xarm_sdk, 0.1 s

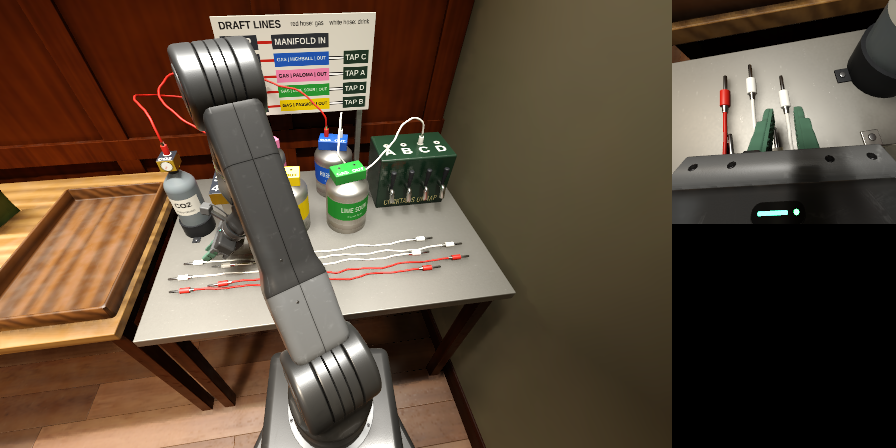R 454 337 52, 0 71 -71, 100 0 0, 23. Base. Head -2 45. Camera -87 -3 697, 71 -3 -71, -4 -100 0
arm.set_servo_cartesian([453.9, 337.3, 52.2, -179.7, -45.0, 90.0])
arm.set_gripper_position(175)
base.move(0.0, 0.0, 0.0)
head.move(-2.5, 45.0)

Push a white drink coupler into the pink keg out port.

arm.set_servo_cartesian([453.5, 358.2, 35.2, -180.3, -44.9, 89.9])
